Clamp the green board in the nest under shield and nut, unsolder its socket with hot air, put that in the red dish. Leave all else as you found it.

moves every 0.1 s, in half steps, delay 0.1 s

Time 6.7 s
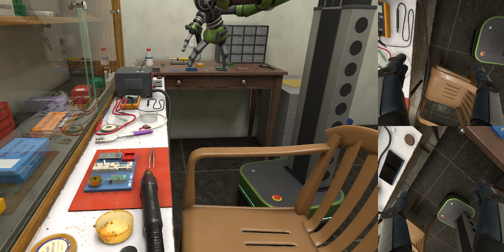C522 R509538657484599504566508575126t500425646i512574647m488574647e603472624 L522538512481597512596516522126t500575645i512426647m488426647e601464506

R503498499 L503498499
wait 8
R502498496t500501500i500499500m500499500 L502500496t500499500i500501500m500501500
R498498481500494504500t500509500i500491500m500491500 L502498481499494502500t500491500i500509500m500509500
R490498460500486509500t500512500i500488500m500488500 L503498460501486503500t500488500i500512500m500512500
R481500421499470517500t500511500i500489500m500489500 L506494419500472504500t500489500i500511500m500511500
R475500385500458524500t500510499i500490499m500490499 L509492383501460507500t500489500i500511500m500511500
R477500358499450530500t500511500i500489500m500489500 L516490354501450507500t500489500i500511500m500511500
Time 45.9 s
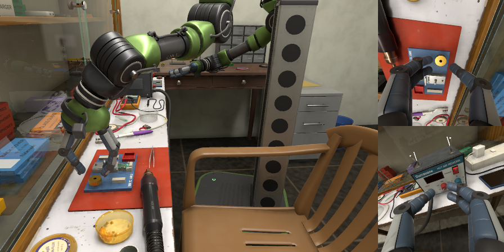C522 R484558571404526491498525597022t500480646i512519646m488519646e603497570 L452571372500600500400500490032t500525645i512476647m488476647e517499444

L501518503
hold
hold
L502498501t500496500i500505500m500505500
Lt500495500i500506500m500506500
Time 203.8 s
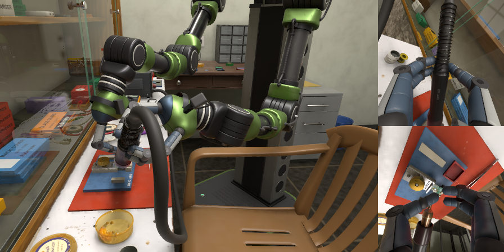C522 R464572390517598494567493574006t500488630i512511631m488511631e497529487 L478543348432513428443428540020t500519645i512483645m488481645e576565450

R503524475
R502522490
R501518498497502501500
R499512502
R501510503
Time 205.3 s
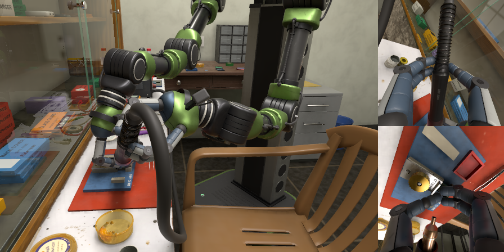C522 R464578386517598493567493574000t500493629i512506630m488505631e497524484 L478541345432513428443428540020t500519645i512483645m488481645e575565448

R500494504
R500490504i500498500m500498499
R500486504t500502499
R500482504
R500478504m500498499
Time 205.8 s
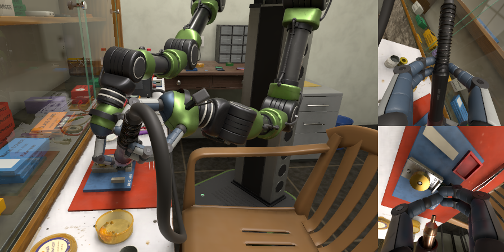C522 R464577386517598493567493574000t500495629i512505630m488504630e497524484 L478541345432513428443428540020t500519645i512483645m488481645e575565448

R501476507
R499476511t500501499
R500478515
R500484515
hold
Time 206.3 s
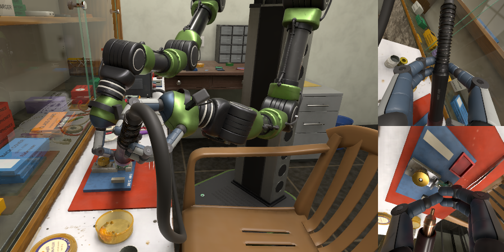C522 R464573387517598493567493574000t500495629i512504630m488504630e497525485 L478541345432513428443428540020t500519645i512483645m488481645e575565448

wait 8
R501498503
hold
hold
R501496507t500500499i500500499m500500499
R500494515t500497500i500503500m500503500
R499492522t500494501i500506501m500507501
R499492526t500494501i500506501m500507501
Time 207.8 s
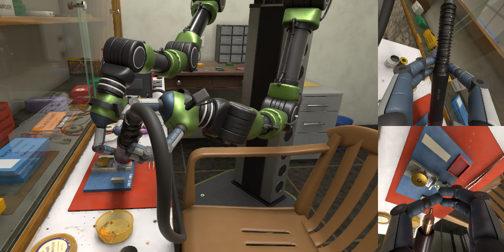C522 R464572388517598493567493574000t500494628i512505630m488505630e497527486 L478541345432513428443428540020t500519645i512483645m488481645e575565448

R499492522
Rm500502500
hold
hold
hold
R501498503
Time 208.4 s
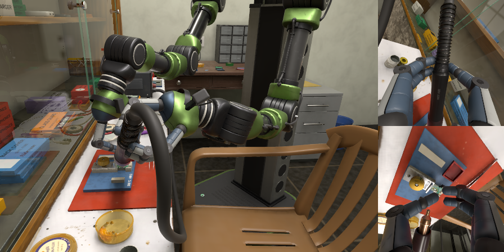C522 R463571391517598493567493574006t500488629i512511631m488511631e497530488 L478541345432513428443428540020t500519645i512483645m488481645e575565448

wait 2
L496506514
L493514521
L492516523
hold
L499500506
hold
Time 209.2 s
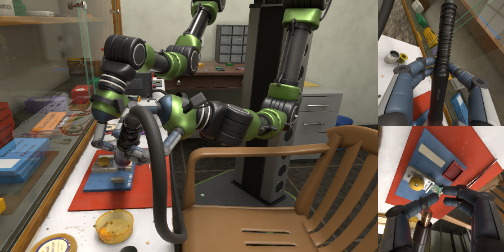C522 R463571391517598493567493574006t500488629i512511631m488511631e497530488 L477543348432513428443428540020t500519645i512483645m488481645e576565450

hold
R501498503
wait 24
R505506494503490497500 L503494499
R510512483507480494500 L504490495
R510518474510472492500 L507486490
R508518473510472493500 L508484488
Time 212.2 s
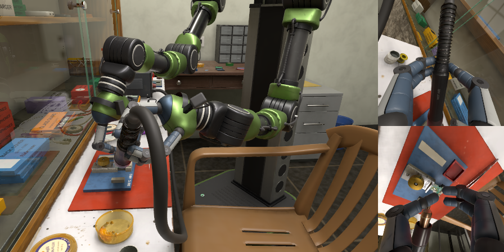C522 R464572390519598496564491576006t500488629i512511631m488511631e497527486 L478543348432513428443428540020t500519645i512483645m488481645e576565449

R503518479507480494500 L507486490
R501518487
R500516496
R502516501
R501512503
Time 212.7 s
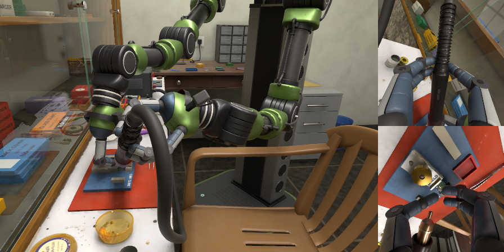C522 R465576386523597504553485583006t500488629i512511631m488511631e494514479 L479541345432513428443428540020t500519645i512483645m488481645e575565448

R503508503
R501502503
hold
Ri500501500
hold
hold
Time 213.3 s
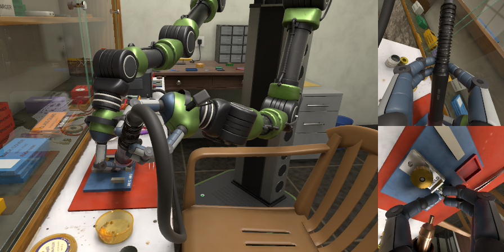C522 R465578386522597503553485583006t500488629i512511630m488511631e494514479 L479541345432513428443428540020t500519645i512483645m488481645e575565448

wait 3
R502498505i500501501
Rt500504500i500497501m500496500
Rt500505500i500496501m500495500
R502498505t500505500i500495500m500495500
Rt500504500i500495500m500496500
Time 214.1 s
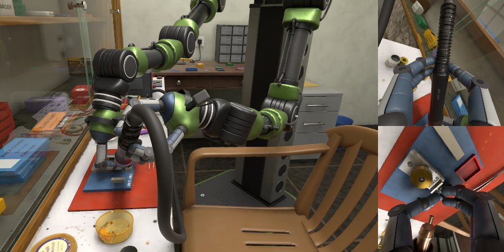C522 R465578386522597503553485583000t500491630i512508631m488508631e494514479 L479541345432513428443428540020t500519645i512483645m488481645e575565448

Rt500502499i500498499m500498499
Rt500502498
Rt500503498i500497499m500498499
hold
Ri500497499
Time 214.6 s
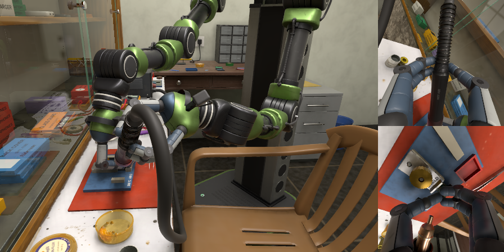C522 R465578386522597503553485583000t500493629i512507630m488505630e494514479 L479541345432513428443428540020t500519645i512483645m488481645e575565448

hold
hold
R500496504t500502499i500498499
R500494504
R500488504
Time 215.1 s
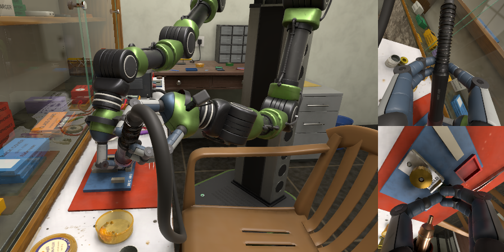C522 R465578386522597503553485583000t500493629i512507631m488504630e494514479 L479541345432513428443428540020t500519645i512483645m488481645e575565448

R500484504
R502478505
R501472507
R501468512 L500496504
R500472515t500503498
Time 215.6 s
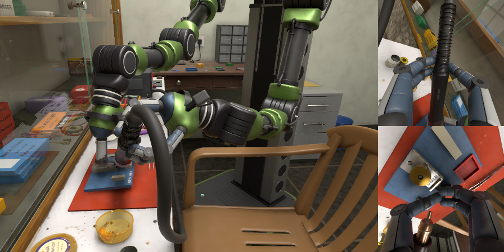C522 R465576386523597503553485583000t500493630i512505630m488504630e494516480 L479541345432513428443428540020t500519645i512483645m488481645e575565448

R500482515i500499500
Rt500502499
R499496506m500499499
Rm500499500
hold
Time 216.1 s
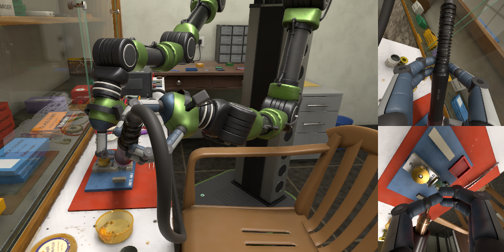C522 R465573388522597503553485583000t500495629i512505630m488504630e494518481 L479541345432513428443428540020t500519645i512483645m488481645e575565448

hold
hold
R499496511497508503500 L498498504
R498492519491518505500t500499500i500501500m500501500 L497502507
R496490527490524508500t500496500i500504500m500505500 L495506511
R496490529490526508500t500494500i500506500m500507500 L494508513
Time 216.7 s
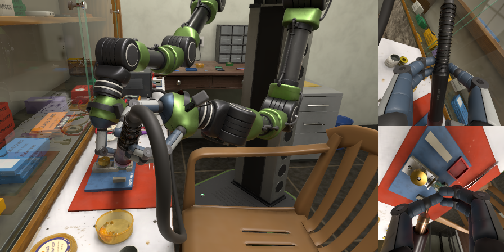C522 R464572389521598499558488581000t500494629i512505630m488505630e495522483 L478542346432513428443428540020t500519645i512483645m488481645e575565448

R497492521493518506500t500494500 L493510515
Ri500503501 L493512515
L494510513
L495508511
hold
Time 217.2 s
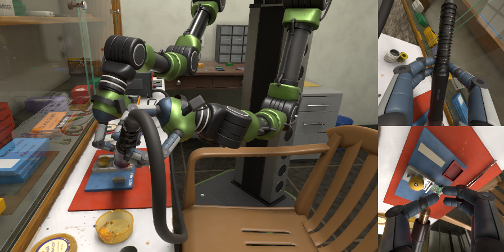C522 R464571392518598494566493575006t500487629i512511631m488511631e497530488 L477545348432513428443428540020t500519645i512483645m488481645e576565450

L498500505
hold
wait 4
L504494506
L507492508
L509492509
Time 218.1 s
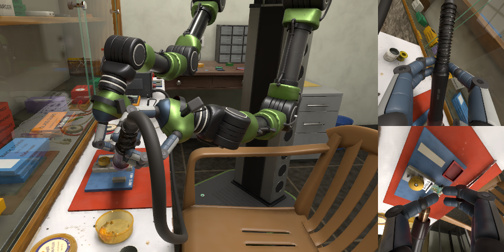C522 R464571392518598494566493575006t500487629i512511631m488511631e497530488 L476545349432513428443428540020t500519645i512483645m488481645e576565450

L509492509
L507492508
L504494506
hold
hold
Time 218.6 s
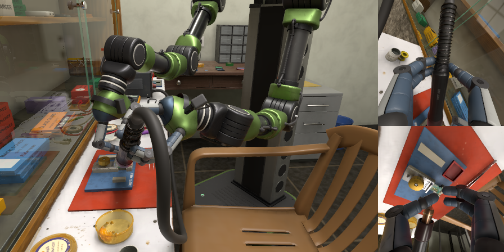C522 R464571392518598494566493575006t500487629i512511631m488511631e497530488 L478544350432513428443428540020t500519645i512483645m488481645e577566451

hold
hold
hold
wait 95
R505502494501504498500 L501494498
R510508483501510498500 L502492495
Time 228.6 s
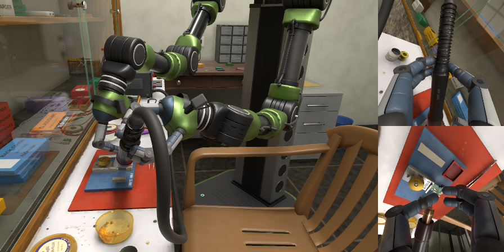C522 R464571392518598494566493575006t500487629i512511631m488511631e497530488 L478544350432513428443428540020t500519645i512483645m488481645e577566451

R510512474502514496500 L503488493
R508514473502514496500 L505488494
R503512479 L504490495
R503512488
R502508495
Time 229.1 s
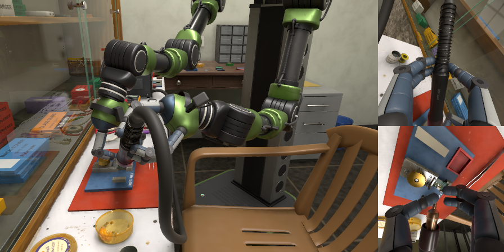C522 R465574387519598494571490569006t500487629i512511631m488511631e497524484 L479543348432513428443428540020t500519645i512483645m488481645e576566450

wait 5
R500498504
hold
hold
hold
R500504504
R500510504
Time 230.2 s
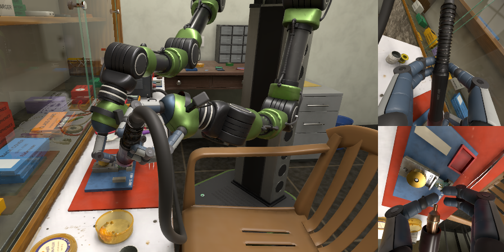C522 R465575386519598494571490569006t500487629i512511631m488511631e497523483 L479543348432513428443428540020t500519645i512483645m488481645e576566450

R500514504
R500512504
R501508503
R501506503
hold
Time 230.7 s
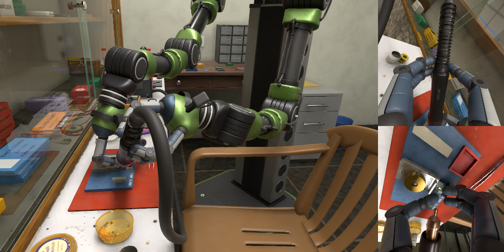C522 R465578386519598494571490569006t500487629i512511631m488511631e497524483 L479543348432513428443428540020t500519645i512483645m488481645e576566450

hold
Ri500501500
Rt500504500i500495500m500495500
hold
Rt500504500i500495500m500495500
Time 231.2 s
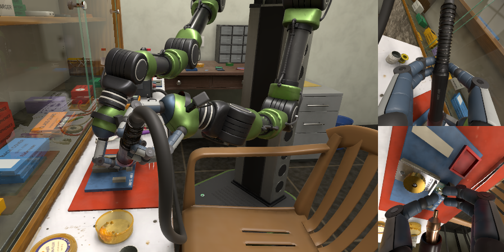C522 R465578386519598494571490569005t500488629i512510630m488510631e497524483 L479543348432513428443428540020t500519645i512483645m488481645e576566450

Rt500504500i500496500m500496500
Rt500501500i500499500m500499500
Rt500502499i500499499m500498499
R501496503i500499500
R501494503
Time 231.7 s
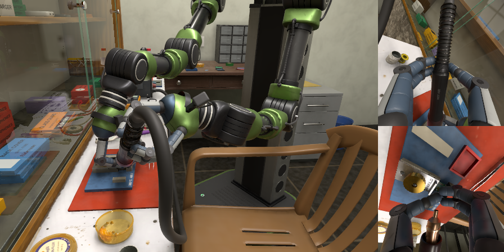C522 R465578386519598494571490569000t500493629i512505630m488505631e497524483 L479543348432513428443428540020t500519645i512483645m488481645e576566450

R501490503i500499500
R500484504
R500480504
R499478506
R499478511
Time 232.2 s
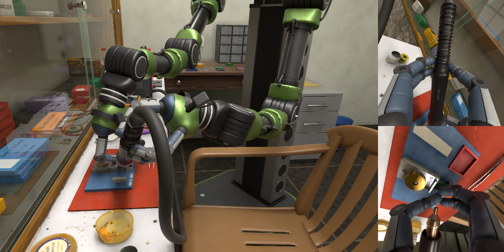C522 R465577386519598493571491569000t500493629i512504630m488504630e497524483 L479543348432513428443428540020t500519645i512483645m488481645e576566450

R500476515t500501499
R500480515t500502499i500499499m500499499
R500486513
Lt500471486i500521491m500527487
Rt500501500i500499500m500499500
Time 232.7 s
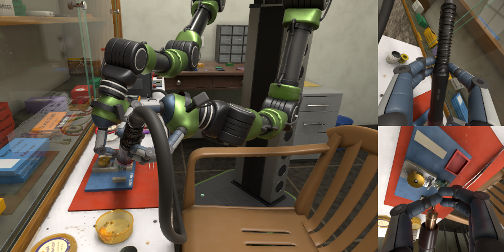C522 R465573388519598493571491569000t500494628i512504630m488504630e497526485 L479543348432513428443428540020t500519645i512483645m488481645e576566450

hold
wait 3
R506498501499498502500t500500499 L500494500
R509500500497494503500t500498500i500503500m500503500 L501492498
R510504498496494505500t500495501i500506501m500506501
R505508498t500494501i500507500m500507500 L502494501
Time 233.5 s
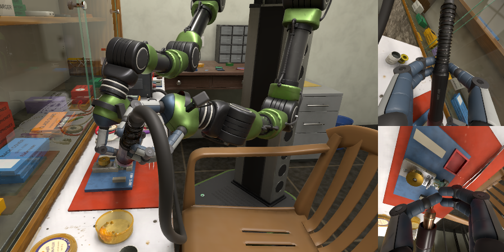C522 R466573388519598493570492571000t500493628i512505630m488505630e498526485 L479542348432513428443428540020t500519645i512483645m488481645e576565450

R503512497t500496501
R502516495500500500500i500503500
R502514495
R502514495
R502512496
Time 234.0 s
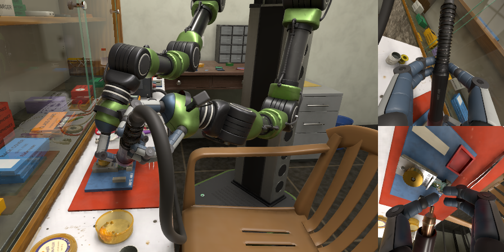C522 R467576386518598493570493571006t500488630i512511630m488511630e498526485 L479542347432513428443428540020t500519645i512483645m488481645e576565450

R501512498
R500510500
hold
R501504503
hold
